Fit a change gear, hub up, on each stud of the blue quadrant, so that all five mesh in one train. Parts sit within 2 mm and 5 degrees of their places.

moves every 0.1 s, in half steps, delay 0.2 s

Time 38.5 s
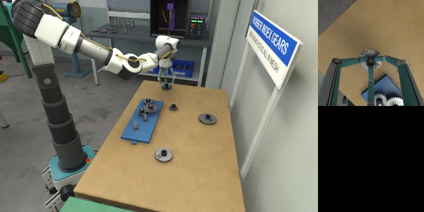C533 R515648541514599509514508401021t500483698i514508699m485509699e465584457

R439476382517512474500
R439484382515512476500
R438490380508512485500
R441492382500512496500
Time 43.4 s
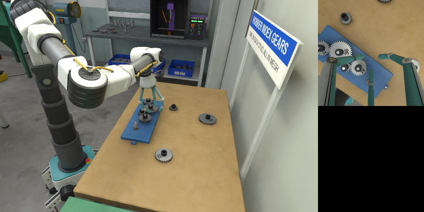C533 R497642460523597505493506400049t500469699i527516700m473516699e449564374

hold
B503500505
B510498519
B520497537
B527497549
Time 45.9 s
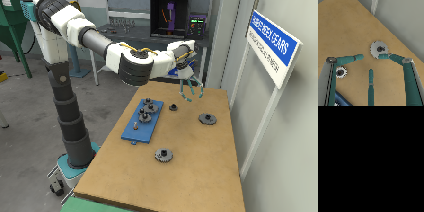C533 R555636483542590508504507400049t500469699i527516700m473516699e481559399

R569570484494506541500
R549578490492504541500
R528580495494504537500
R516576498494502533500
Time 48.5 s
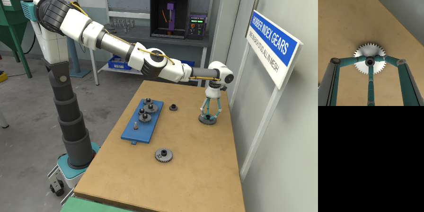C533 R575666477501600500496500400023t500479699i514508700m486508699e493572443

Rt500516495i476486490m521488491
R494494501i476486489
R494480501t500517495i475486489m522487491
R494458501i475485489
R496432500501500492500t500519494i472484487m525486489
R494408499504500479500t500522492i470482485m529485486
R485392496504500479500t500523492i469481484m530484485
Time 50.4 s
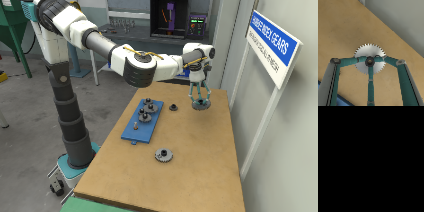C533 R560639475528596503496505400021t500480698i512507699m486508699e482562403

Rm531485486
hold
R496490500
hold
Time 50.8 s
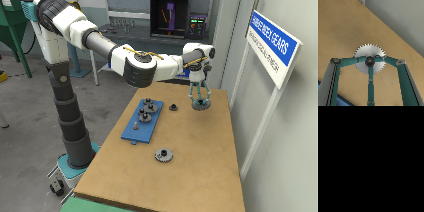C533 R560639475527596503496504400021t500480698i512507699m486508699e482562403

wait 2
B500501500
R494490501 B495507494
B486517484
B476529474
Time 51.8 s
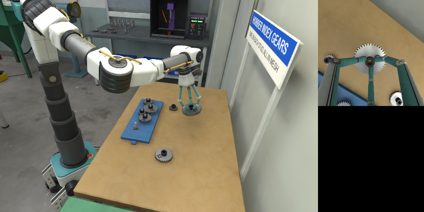C533 R541639460528596501488505401021t500480698i512507699m486508699e462562398

B474530471
R506500495t500521493i468481483m530484486 B483519481
B493507491
hold
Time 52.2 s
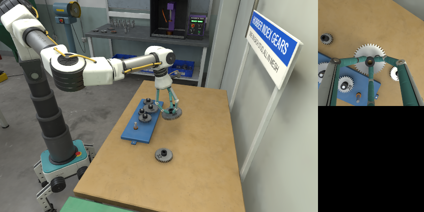C533 R516638449528596498478504403021t500480698i512507699m486508699e430562392

hold
hold
hold
hold
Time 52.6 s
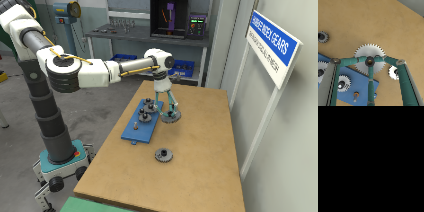C533 R517640445527596498477505403021t500480698i512507699m486508699e426563391

hold
R494488505500500498500
R494490503
R496492500
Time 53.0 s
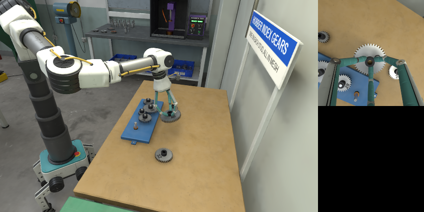C533 R516639446528596498477504403021t500480698i512507699m486508699e426562391

hold
hold
R456482501501500488500
R414472502500502478500
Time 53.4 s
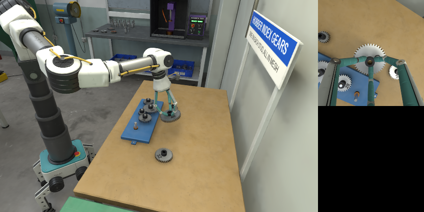C533 R516639446528596498477505403021t500480698i512507699m486508699e426562391

R376468504501504476500
R364470507502504486500
R366482509505508506500
R374492508505510524500
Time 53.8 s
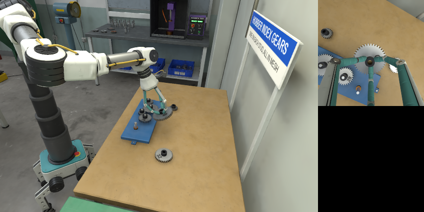C533 R502636446539592497476508403021t500480698i512507699m486508699e420551382

R386512505504510538500
R404532503503510544500
R436556503503508546500
R464566504503504542500
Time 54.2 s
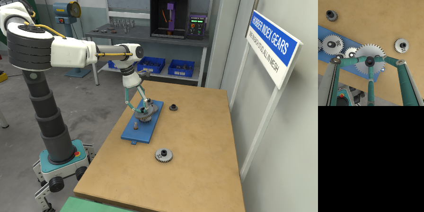C533 R480637447526596498470506405021t500480698i512507699m486508699e416538377

R484548504501502530500
hold
hold
hold
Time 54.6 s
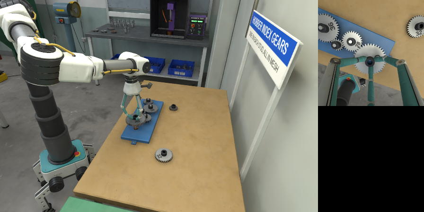C533 R472648447503600499467500406021t500480698i512507699m486508699e418550380

hold
R496500502500500500500
R496506504500500502500t499521493i467481482m531486486
R494514505
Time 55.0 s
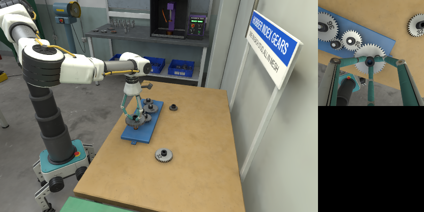C533 R472648448502600498467499406021t500480698i512507699m486508699e418551380

R496516502
R496516502
R496516500t499523493i473481486m520478489
R496524498500500500500t500515495i481493492m514487493
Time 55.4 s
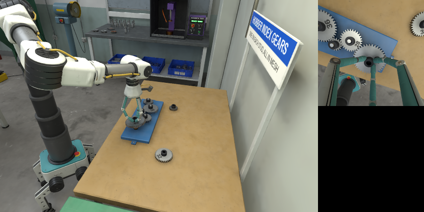C533 R472651448502600498466499406003t500485697i502500695m501507694e418554381

R496532498t500509498i488496497m507491498
R496542498t500495504i510509506m487503506
R496548498t500495504m487502506
R494550497t500497504
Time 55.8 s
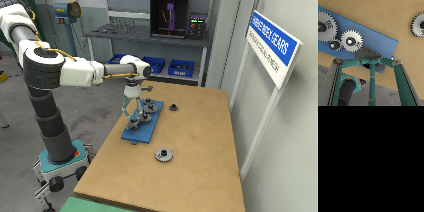C533 R472652449503600499466500406000t500490696i501497693m500505694e418554381

Rt500499502i508509506
Rt500500502i508509506m486501507
Rt500500501i504506504m490499505
Rt500503499i500504503m494497504
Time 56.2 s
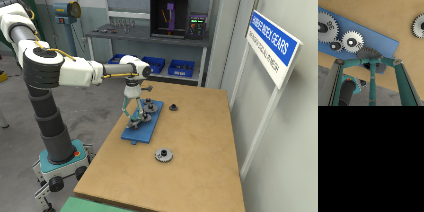C533 R473652449503600500467501406001t500489698i503497694m501506693e418555382

R491546493
R493532495
R496518498
R498508500
R498500502i500505502
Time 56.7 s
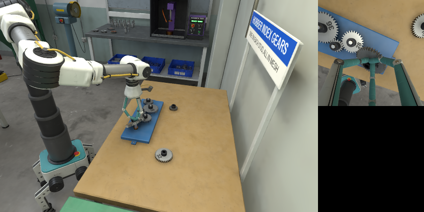C533 R473652449503600500467501406002t500488698i503496694m500505692e419555382

R496494502
R496490502t500506499i500504501m498496502
R494492503t500499502i509508505m490500505
R494488503m492500503
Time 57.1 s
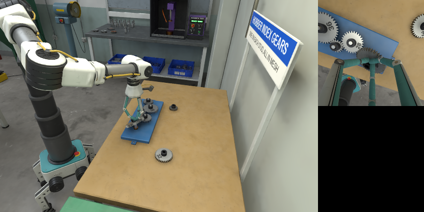C533 R473651449502600499467500406001t500489698i502498695m498506695e419556382

R494484503t500498501
R494480503i508506503m492498502
R496480502i507505502m493498502
Rm494498502
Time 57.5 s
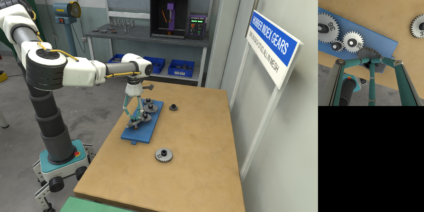C533 R473649449502600499467499406007t500488700i507503699m493508698e419555382

Ri500500499
Ri498499499m501500500
Rm503501499
Ri499499500
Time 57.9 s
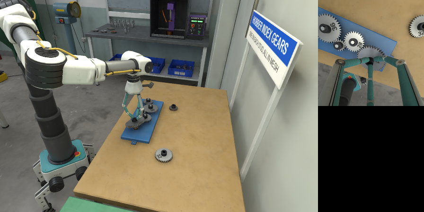C533 R473647449501600499467499406015t500488700i512507700m486506701e419554382

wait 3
R494496503498500496500t500496500i503502500m497501500
R492496503495500492500t500491500i507504500m493504500
R487494506491500487500t500486500i512507500m488507500
R485494508486500483500t500486500i513507500m487508500
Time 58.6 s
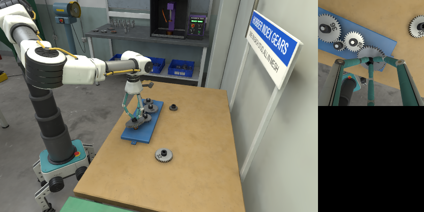C533 R473647449502600498466499406017t500485700i513507700m487507700e419554382

R481496510484500480500i509505500
R479498512481500478500
R479500510481500476500
R479502510481500478500
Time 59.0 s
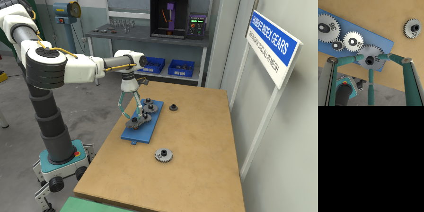C533 R471647450513599490466495406049t500469700i527515700m473516700e419554382

R481502510484500480500
R485502510488500483500
R489502507491500487500
R491500505493500491500
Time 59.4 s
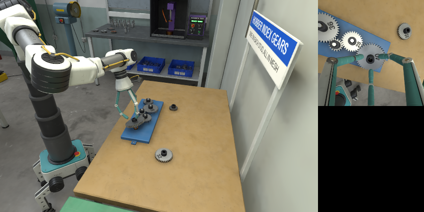C533 R469647451526594480465489407050t500469700i527515700m473516700e420558384

R494498503495500494500
hold
hold
hold
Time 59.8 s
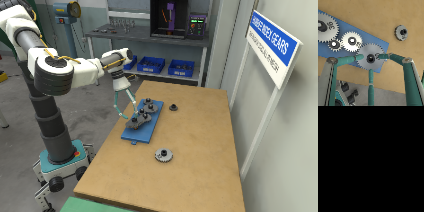C533 R468647451531592476465488407050t500469700i527515700m473516700e421562386

hold
hold
R496500498
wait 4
R502508500t500506500i495497500m505497500
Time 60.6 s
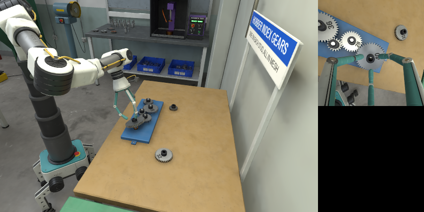C533 R468648451531592476465488407050t500469700i527515700m473516700e420561385

R506520497
R506526495t500506500i495497500m505497500
R506524495t500506500i495497500m505497500
R502514498t500506500i495497500m505497500
R500506500t500506500i495497500m505497500
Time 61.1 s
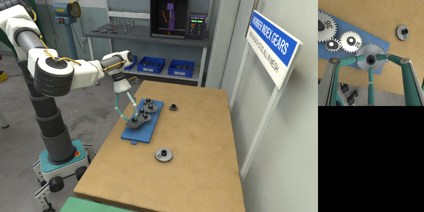C533 R469651451531592476465488407038t500475700i522513700m478513700e420563386

Rt500506500i495497500m505497500
Rt500502500i499500500m505497500
Rm505497500
Rt500511497i487493496m511494496
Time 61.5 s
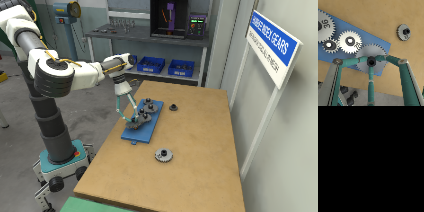C533 R470653450531592476465488407025t500482700i518510700m484509700e420563386

Rt500520493i476486491m521488491
Rt500520492i476486490m521488490
Rt500519493
Ri477485490m521487490
Rt500520493i473483487m523485489
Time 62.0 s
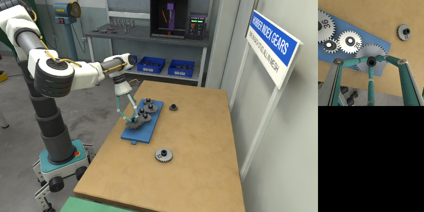C533 R470653450531592476465488407021t500485699i516510700m486509700e420563386

Rt500522492i468481485m525484489
Rt500525491i465480483m527482487
hold
R494494501502498502500t500524491i466480483
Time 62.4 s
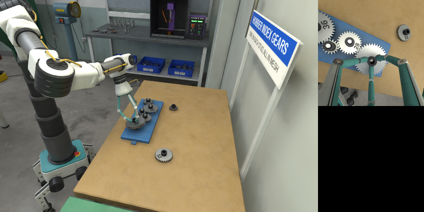C533 R471653450531592476464488407021t500485699i518510701m487509698e420563386

R494492501505498508500
R496490498509498513500
R500490496512498517500
R502488496516496520500i465479482m527483487
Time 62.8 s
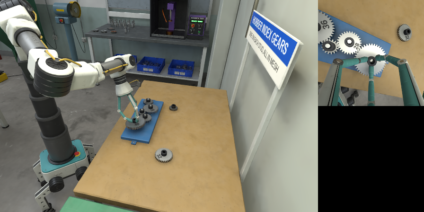C533 R471653450529593478465489407021t500484699i517510701m487508698e420562385

R503488494517496522500
R505486493519496524500
R505486493519496524500i466481484m528483487
R506488495517498522500
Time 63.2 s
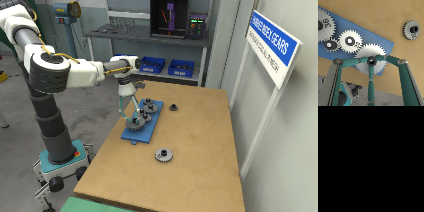C533 R471653449518597486468493406021t500484699i517509700m487508699e419557383

R504488496514498517500
R504490498511498513500
R502490498507498509500i467479483m529483486
hold
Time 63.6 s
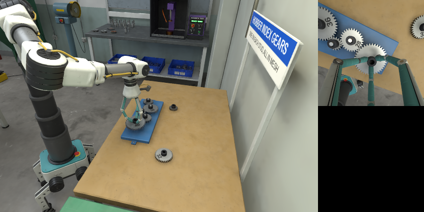C533 R472653449505600497470498405021t500485699i516510700m486508699e419554382

R498490500502500502500
hold
hold
hold
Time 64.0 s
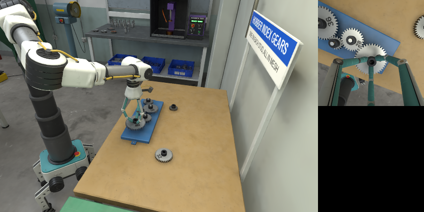C533 R472653449500600500471500404021t500484699i516509700m486508699e418554381

R494492505494502499500
R495492507487506495500
R493494509483508494500
R495494509485508494500
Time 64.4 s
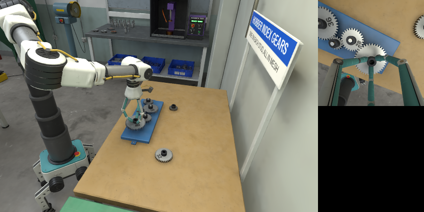C533 R472653448501600500470500404021t500484699i516509700m486508699e419554381

R495498507489504495500
R496500502
R496500502
hold
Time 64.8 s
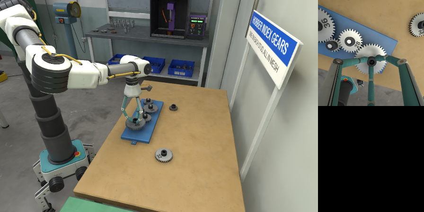C533 R472653449504600491466493406021t500484699i516509700m486508699e420559384

hold
hold
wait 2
R496494502498502498500
R496498502498502496500
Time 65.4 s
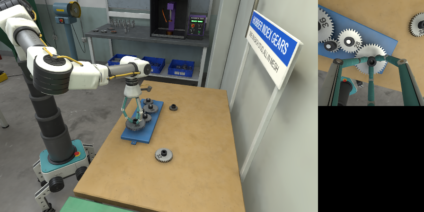C533 R472654449504599490466492406021t500484699i516509700m486508699e420560385

R496504502t501520493i471482486m526486488
R496510502t501516495i476484489m521489491
R496514500t501516495
R496514502
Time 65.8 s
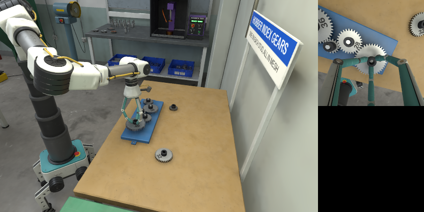C533 R472655449505599489465492407021t500484699i516509700m486509699e420560385

R496508502t501517494
hold
hold
hold
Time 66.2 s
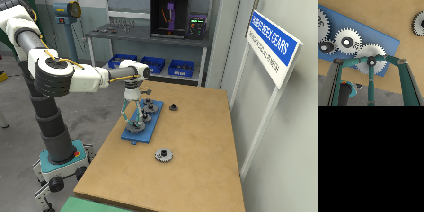C533 R472659449505599489465492407021t500484699i517509700m486509699e420562386

hold
hold
R496488502
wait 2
Rt501519494i472484487m523486490
R496490502t501522493i469482485m526484488
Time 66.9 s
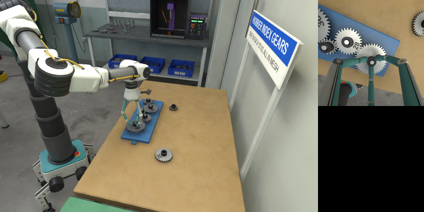C533 R472658449505599489465492407021t500484699i517509700m486509699e420562386

Rt501524491i466480483m529483486
Rt501523492i468481484m528484487
R496492502t500511497i484490494m514492495
R496494502t500499500i501500500m499500500
R496496502t500499500
